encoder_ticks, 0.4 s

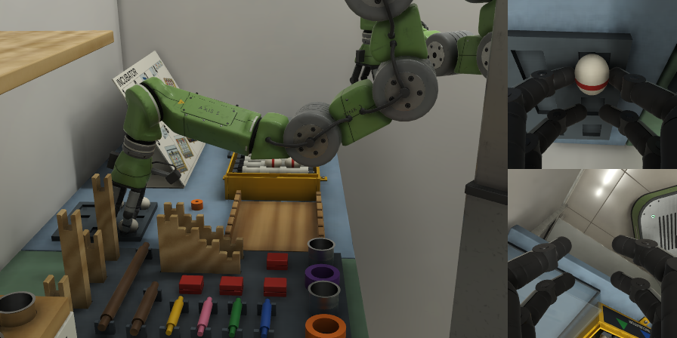R joints 20 -25 96 43 117 151 -69, 450 -331 988, 0 0 -100, -97 24 0, 34, tips 18 -25 147, 18 25 147, -18 25 147, -18 -25 146. L joints 31 -17 63 59 30 -105 -46, 485 459 873, 24 21 -95, -68 73 -1, 25, tips 19 20 147, 18 -21 146, -18 -12 144, -18 14 144. Torso joints 736. Base. Camera -457 1001 1363, 67 -65 -34, -70 -71 -2
2274,1758,3145,2536,3383,3763,1268,34,18,-25,147,18,25,147,-18,25,147,-18,-25,146,2405,1860,2759,2715,2388,857,1528,25,19,20,147,18,-21,146,-18,-12,144,-18,14,144,736,0,0,2048

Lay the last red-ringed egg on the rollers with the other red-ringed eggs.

2275,1758,3145,2537,3384,3763,1267,34,18,-25,147,18,25,147,-18,25,146,-18,-25,146,2393,1837,2818,2729,2418,788,1570,10,19,10,144,18,-10,143,-18,-8,143,-18,10,143,737,0,0,2048
